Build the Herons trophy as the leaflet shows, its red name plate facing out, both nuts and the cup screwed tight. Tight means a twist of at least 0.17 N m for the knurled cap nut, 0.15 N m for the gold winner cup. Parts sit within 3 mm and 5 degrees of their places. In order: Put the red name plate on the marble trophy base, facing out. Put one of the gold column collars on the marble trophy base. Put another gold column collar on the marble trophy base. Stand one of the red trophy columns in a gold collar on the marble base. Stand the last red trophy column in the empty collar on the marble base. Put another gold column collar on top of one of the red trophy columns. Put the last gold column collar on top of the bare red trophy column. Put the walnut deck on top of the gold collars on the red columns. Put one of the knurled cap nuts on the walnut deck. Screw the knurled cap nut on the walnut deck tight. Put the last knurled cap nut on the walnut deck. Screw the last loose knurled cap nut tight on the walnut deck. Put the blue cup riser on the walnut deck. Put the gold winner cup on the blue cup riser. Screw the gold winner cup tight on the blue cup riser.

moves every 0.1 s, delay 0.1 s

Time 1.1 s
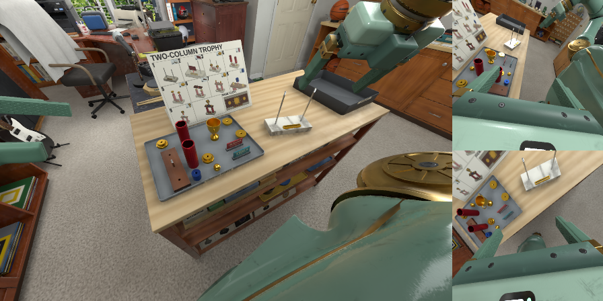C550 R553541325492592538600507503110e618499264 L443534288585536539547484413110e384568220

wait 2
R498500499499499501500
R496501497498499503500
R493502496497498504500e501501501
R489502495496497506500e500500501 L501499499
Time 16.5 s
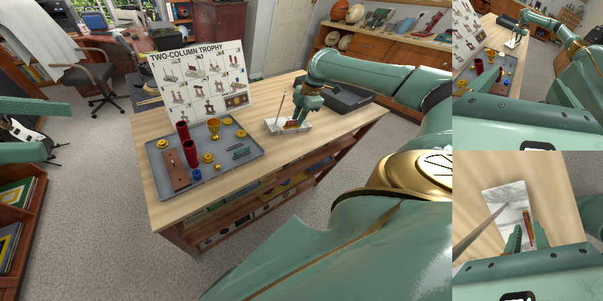C550 R573600373500600501520501402026e610540311 L443534288585536539547484413110e384568219

R499468501506484500503
R496471499506483500500
R492474497506483500500
R486479494507482499500
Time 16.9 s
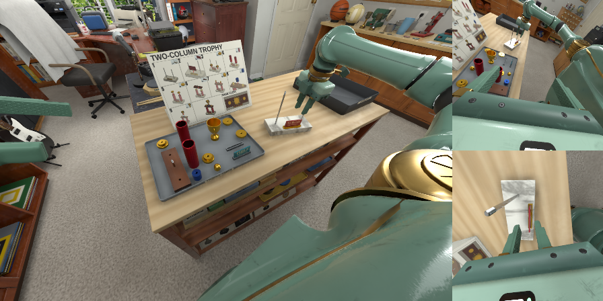C550 R572587374499600509542509410029e613538308 L443534288585536539547484413110e384568220

R480483491507482499505
R476486489506482500500
R474487488506482500503
R473488487506483500500
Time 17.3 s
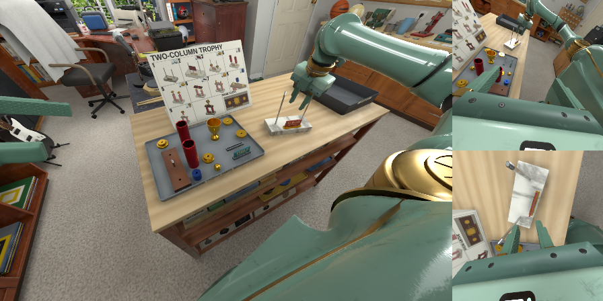C550 R562579370496598519565517426037e614537307 L443534288585536539547484413110e384568220

R472489487507483500503
R472489487507482500500
R472488487506482500503
R472489486506482500500
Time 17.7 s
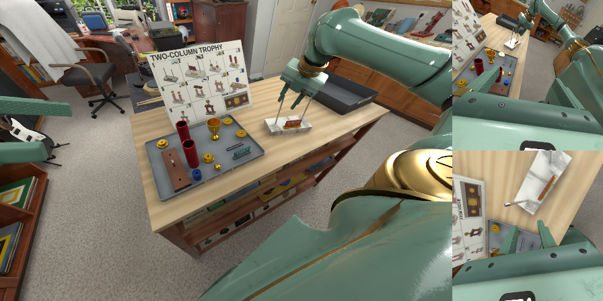C550 R550574364490596527583523449043e614537307 L443534288585536539547484413110e384568220

R472490486506482500503
R472492487506483500500
R472494487507483500500
R472497486507482500500
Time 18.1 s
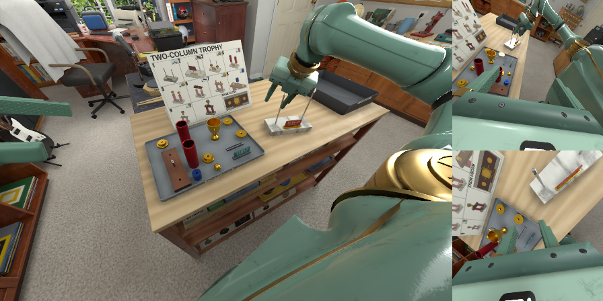C550 R538570358482593533593527475046e611537310 L443534288585536539547484413110e384568220

R472499486506482500505
R472501487506482500500
R472504487507482500503
R472506486507482500500e494500508
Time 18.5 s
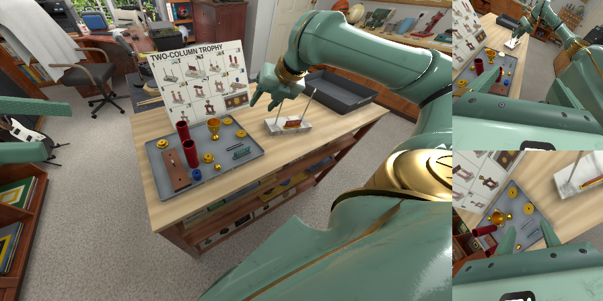C550 R525571352473589536596527505054e608538313 L443534288585536539547484413110e384568220

R472508486506483500503e494499508
R472509485506483501500
R472511485507482500500
R473512486507482500500
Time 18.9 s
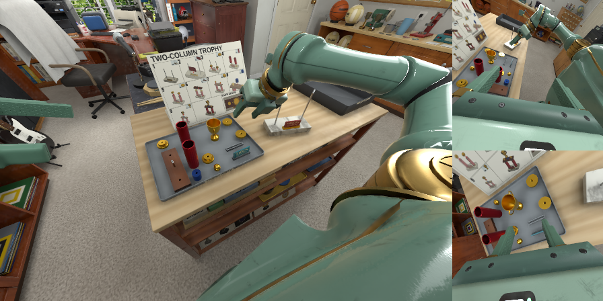C550 R512575346463586536591525533057e604539318 L443535288585536539547484413110e384569219

R473511486506482500505
R473511485506482500500e485504512
R472512485507482500503e485503512
R474512487507483500500
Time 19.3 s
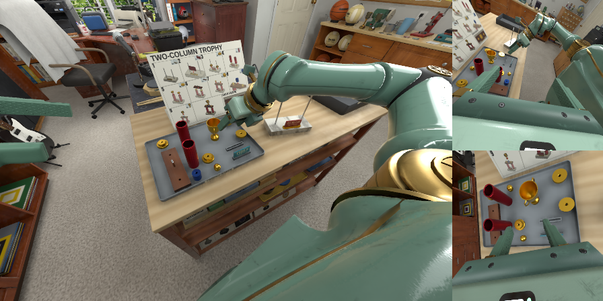C550 R500580340454583533578520559065e598540322 L443534288585536539547484413110e384568220

R477514488506483500500
R480518490506482500500
R482521493507482501500
R485525496507483501500
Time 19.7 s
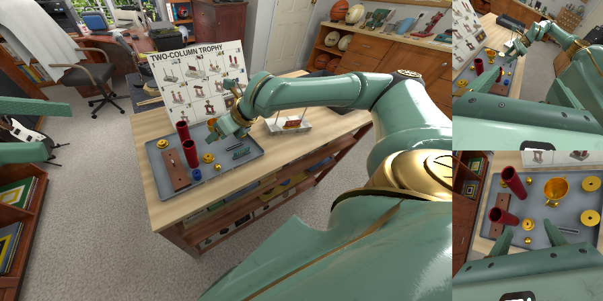C550 R490587335446580527559512580065e592544327 L443534288585536539547484413110e384568220

R489527499507483500504
R491529500507482500500
R492529501506483500497
R494524501504488500500
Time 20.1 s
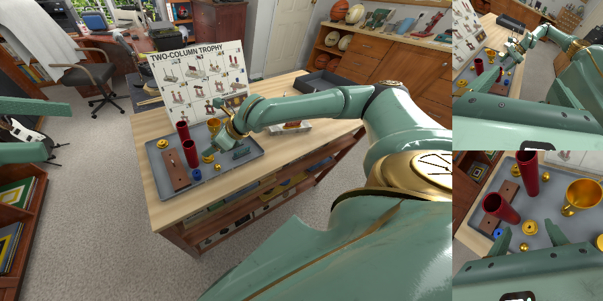C550 R484600334440577520535503593069e590550327 L443534288585536539547484413110e384568220

R497518501503493500500
R499510500
R500503500500499500500
hold
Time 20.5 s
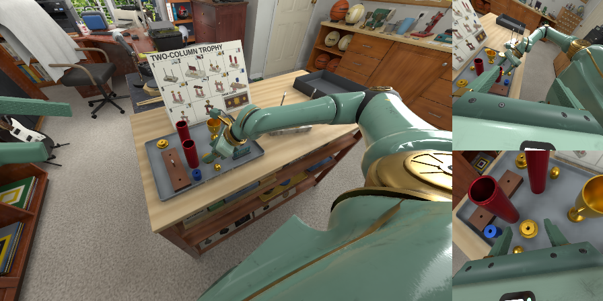C550 R483606335438577517526500597066e589553327 L443534288585536539547484413110e384568220

hold
hold
R497506499
R495513499
R495515500
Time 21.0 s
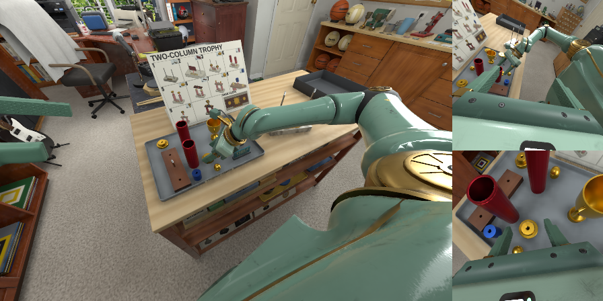C550 R482607335438577516526500597066e588554328 L443534288585536539547484413110e384568220

R496512500
R498507499
hold
hold
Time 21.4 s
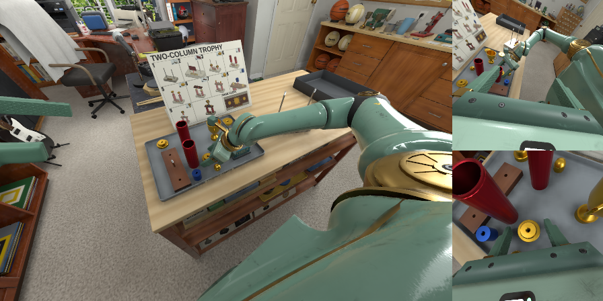C550 R481613334438577516526500597066e586557328 L443534288585536539547484413110e384568220

R501499500500500500460
R501499500500500500460
R500499500500500500460
R500499500501500500490
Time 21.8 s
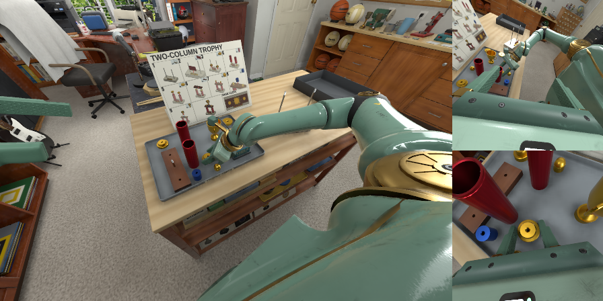C550 R481613335438577516526500597045e586557328 L443534288585536539547484413110e384568220

R500500499501500500490
R500500499500500500490
hold
hold
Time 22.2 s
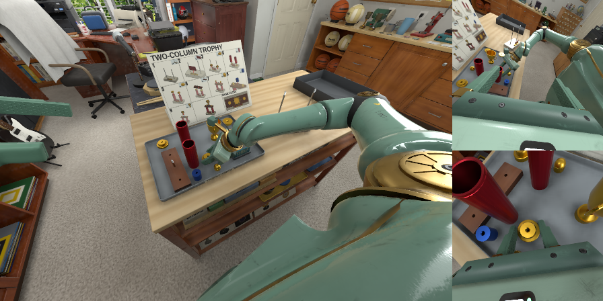C550 R481613334438577517526500597044e586557328 L443534288585536539547484413110e384568220

hold
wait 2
R505488502500503500500
R511476505500508500500
R524474511500513500500
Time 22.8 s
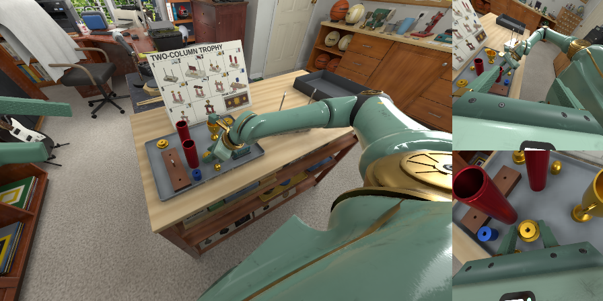C550 R482609335439577519529500596044e587556328 L443534288585536539547484413110e384568219

R538478516500517500500
R543479518500518500500
R544479519500519500500
R544479519500519500500
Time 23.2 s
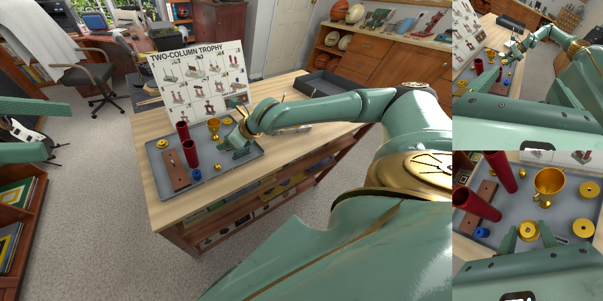C550 R498599342445576534552500585044e598548322 L443534288585536539547484413110e384568220

R544480519500519500500
R545479519500520500500
R545479519500520500500
R545479519500519499500
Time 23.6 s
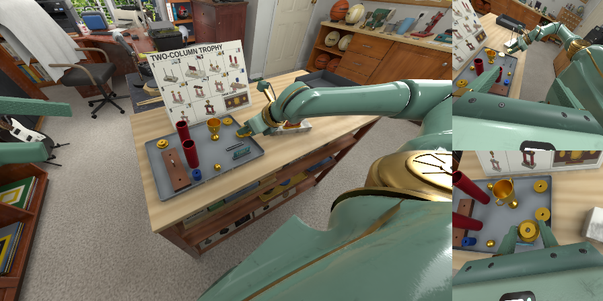C550 R517590351457576548575500566044e611540311 L443534288585536539547484413110e384568220

R546479519500519499500e518492475
R546479518500519500500e515492475
R545479518500519500500e511493479
R545479518500519499500
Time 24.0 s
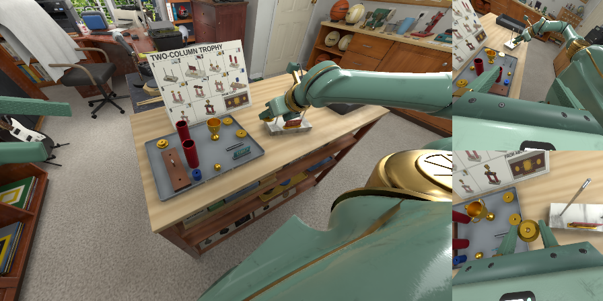C550 R537581359473576558591500542044e618535299 L443534288585536539547484413110e384568220

R545479518500519500500
R546479517500520500500
R546479516500520500500
R545479516500519500500e503498492
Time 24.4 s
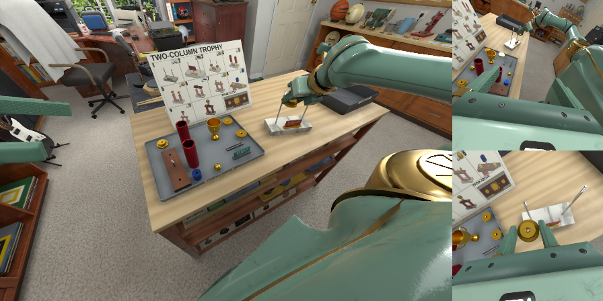C550 R558572367491577564599501513044e622532291 L443534288585536539547484413110e384568220

R544480516500519499500e502500496
R544481516500519499500e500498499
R541484515500518500500e500498500
R526498509500513500500
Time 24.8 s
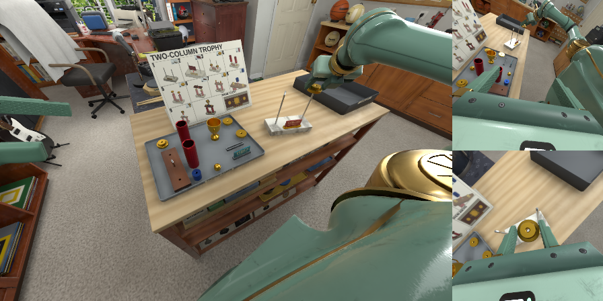C550 R577563374509577563599500485044e623531289 L443534288585536539547484413110e384568220

R510511503501508499500
R502510500501504499500
R500503500
hold
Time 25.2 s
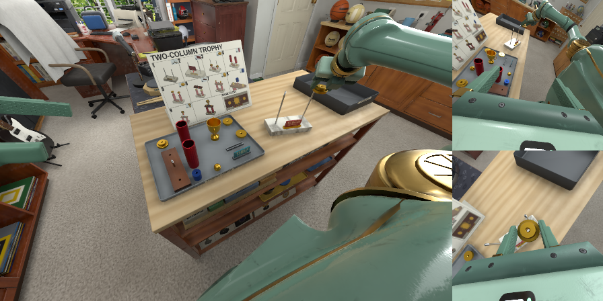C550 R582566376517576562597500474044e623531289 L443534288585536539547484413110e384568220

hold
hold
R502500511
R504500522
R504502523
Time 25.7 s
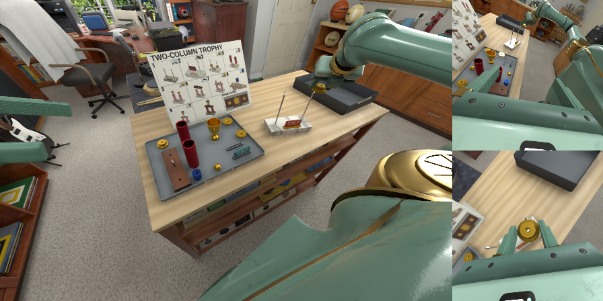C549 R582566379517577562597500474044e622531291 L443534288585536539547484413110e384568220

R503502517500500500500
R502504509
R501506502
R500508500
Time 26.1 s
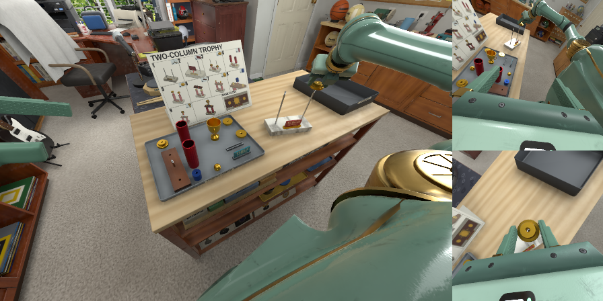C550 R584568386517577562597500474044e620532295 L443534288585536539547484413110e384568220

R500508499
hold
R500501499
hold
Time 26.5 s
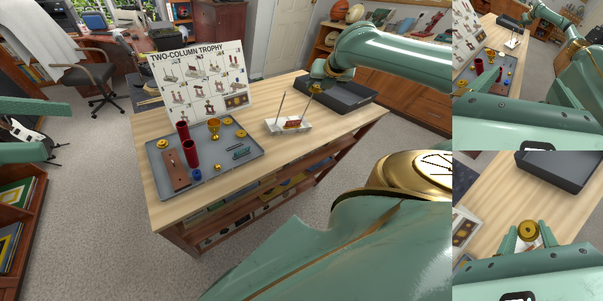C550 R583571386517577562597500474044e620532295 L443534288585536539547484413110e384568220

hold
R500513499
R500527500
R500539500
R500546499
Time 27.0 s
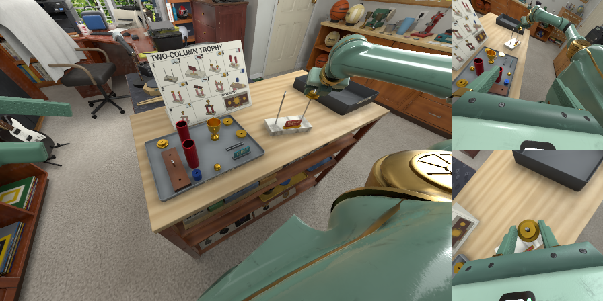C550 R583579386517577562597500474044e620532295 L443534288585536539547484413110e384568220

R500548500e498507505
R500546500
R500537500
R500526499
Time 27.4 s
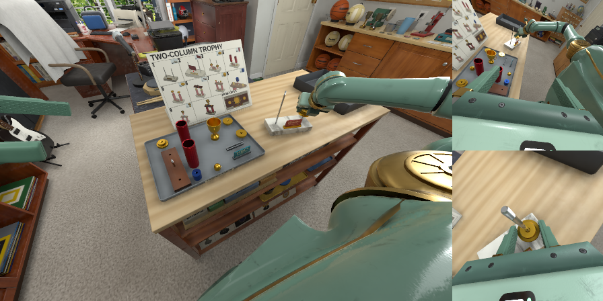C550 R584599385516577562597500474044e619534298 L443534288585536539547484413110e384568220

R500519499
R501513499
R500507499
hold
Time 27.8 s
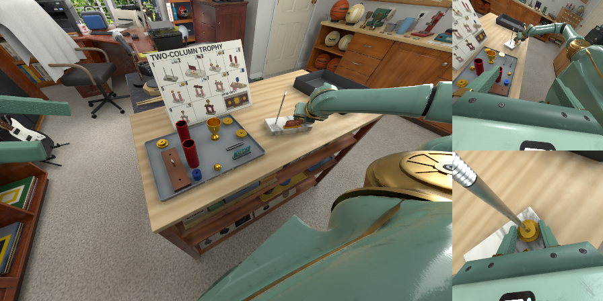C550 R584607385516577562597500474044e618536300 L443534288585536539547484413110e384568220

hold
R500501499500500500515
R500501499500500500514
hold
R500500500
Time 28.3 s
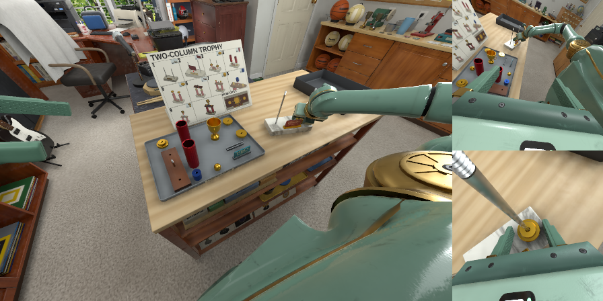C550 R584607385517576562597500475058e618536300 L443534288585536539547484413110e384568220

hold
hold
R498487493
R494474485
R484467479500498500500
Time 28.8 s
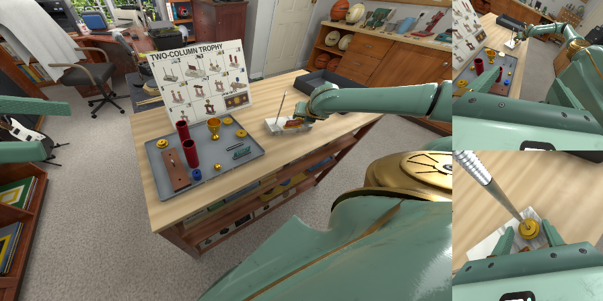C550 R583603383517576562597500474058e619535299 L443534288585536539547484413110e384568219

R473467476500497500503
R463471477499497500500
R457474478499497500496
R455475478500497500500
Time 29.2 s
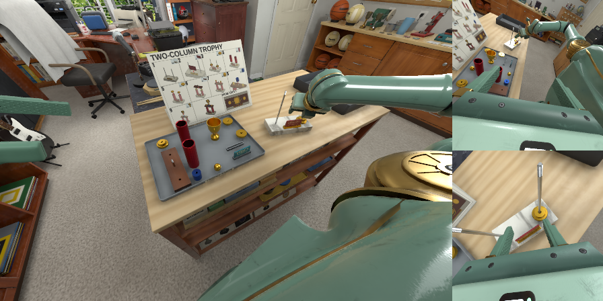C550 R570590373514577563598500478060e620532296 L443534288585536539547484413110e384568220

R455476478500497500500
R455476478500497500500
R455475478500496500500
R455475478499496500500
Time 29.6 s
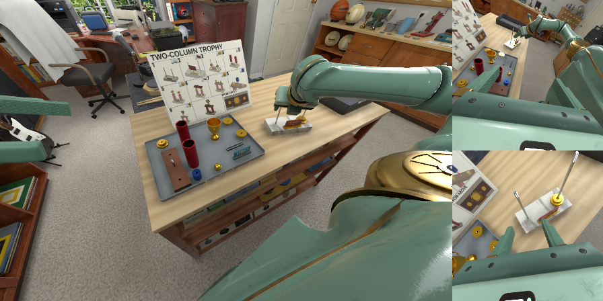C550 R550579364511576564599500483058e615536305 L443534288585536539547484413110e384568220

R454476478499497500503e465511539
R454476479500497500500e458504539
R454475479500497500495e452495537
R451480480500497500500
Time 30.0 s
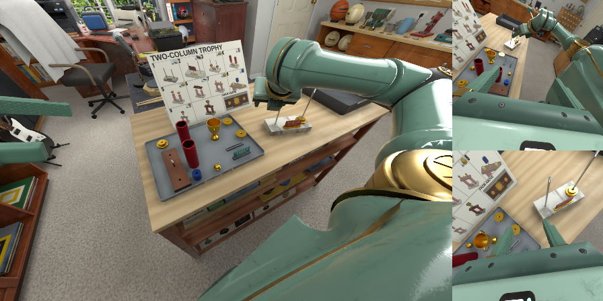C550 R530569354507577564599500488057e600541321 L443534288585536539547484413110e384568220

R449485483500496500500e445477528
R447492487500496500500e447472522
R446499491500497500500e447473516
R446506494500497500500e448486513
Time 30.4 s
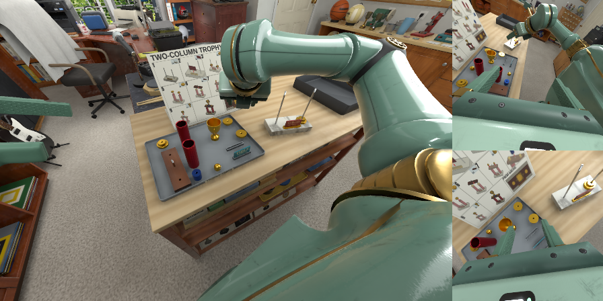C550 R508564348505577564600500493056e577532334 L443534288585536539547484413110e384568220

R446511497500496500503
R446515499500496501500
R447515499500496501496
R447515499500496501500
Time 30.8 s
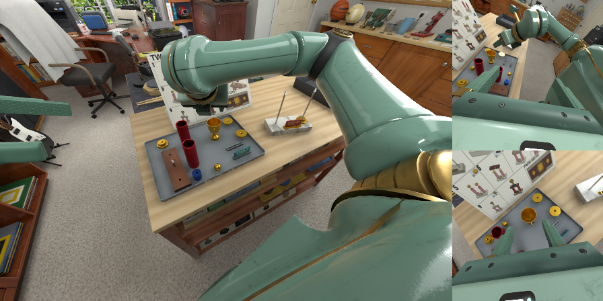C550 R484569347502576565600499497059e554529338 L443534288585536539547484413110e384568220

R446516499500496501500
R447516500500496501500e455526493
R447516500500496501500e456529489
R448516499500496501500
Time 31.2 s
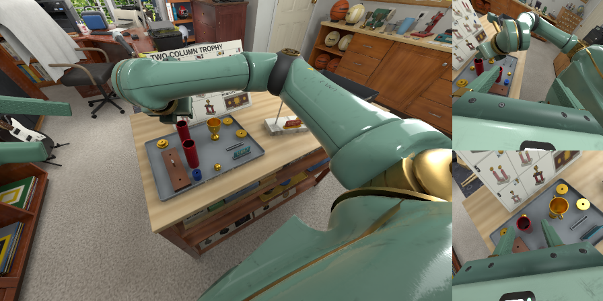C550 R461575347499577564600499502055e532537337 L443534288585536539547484413110e384568220

R448517499500496501503
R452525502500496501500
R461533506500496501495
R477542510
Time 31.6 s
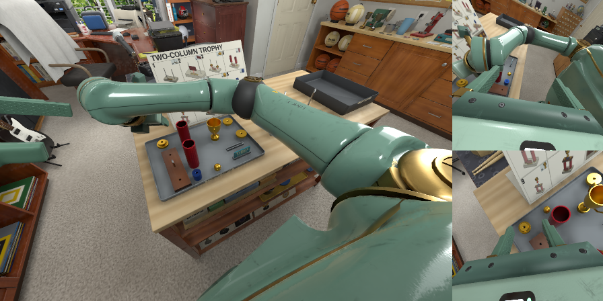C550 R439585348497577564600499507058e513548329 L443535288585536539547484413110e385568220

R490547512
R498540511
R500528507
R501514504
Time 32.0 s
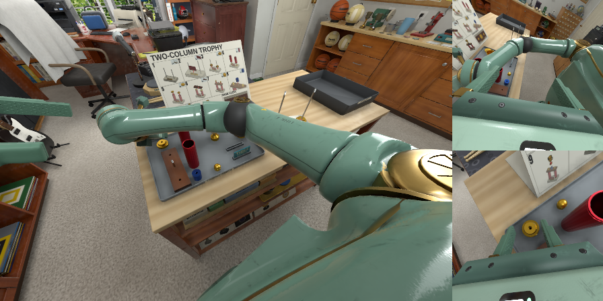C550 R434603352495577564600499508053e509558324 L443534288585536539547484413110e384568220

R501505501
hold
hold
hold
R501505502
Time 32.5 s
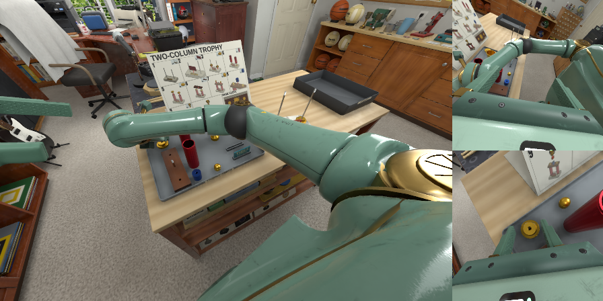C550 R434605353495577564600500509053e510560324 L443534288585536539547484413110e384568220

R501511504
R501512504
R501510503
R500506502
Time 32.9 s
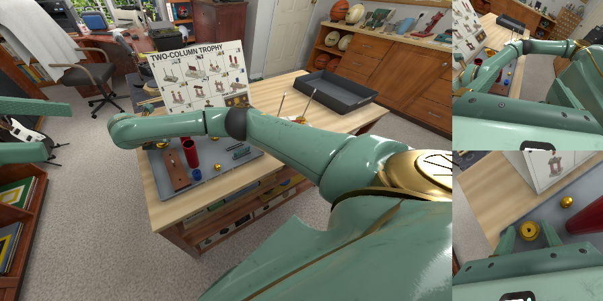C550 R434609354495577564600500509053e510562324 L443535288585536539547484413110e384568220

R500502500
hold
R501499499500500500460
R501499500500500500460
